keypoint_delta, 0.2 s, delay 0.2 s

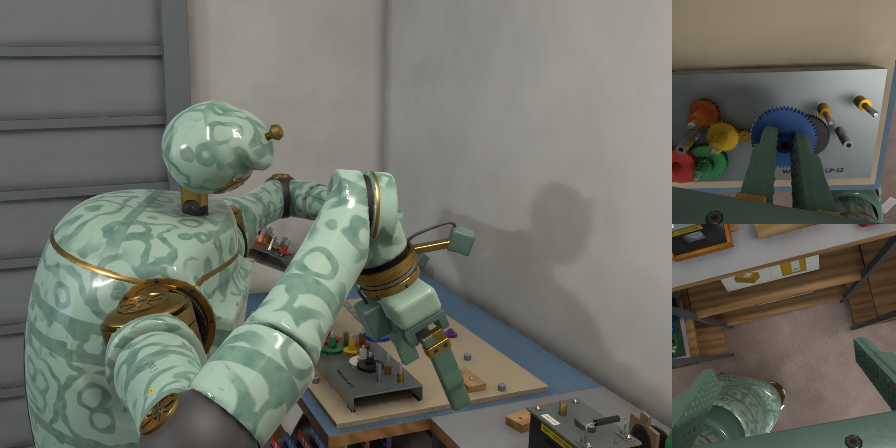R 105 364 793, 39 91 14, 34 0 -94, 110. L 84 556 1416, 0 100 1, 9 1 -100, 13. Base. Camera 680, 0 24 97, 100 0 0

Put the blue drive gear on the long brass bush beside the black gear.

R500500500500500500500500500 L516508462500499510503500486 B500500500
